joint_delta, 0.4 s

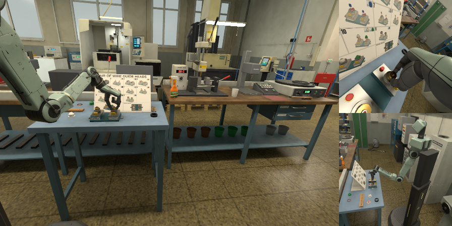R joints -44 12 103 -30 -92 48, 526 311 941, 0 1 -100, 98 -19 0, 9, tips 16 36 148, 21 74 149, 8 54 75, -13 52 67. Torso joints 733. Base. Camera 222 -726 1320, 56 75 -37, 81 -58 5

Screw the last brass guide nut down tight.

R470546435431414661491t510524492i504479492m500500500r500500500 B500500500
